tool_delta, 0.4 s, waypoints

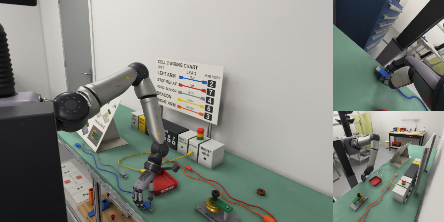R -48 570 644, 13 98 -14, -74 0 -68, 12, tips 13 27 104, 17 52 105, 3 52 105, -11 47 103. Base. Camera 585, 1 32 95, 100 -4 0

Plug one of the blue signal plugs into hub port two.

R503499481500500500488t501515495i500490497m500494498r500500499 B500500500
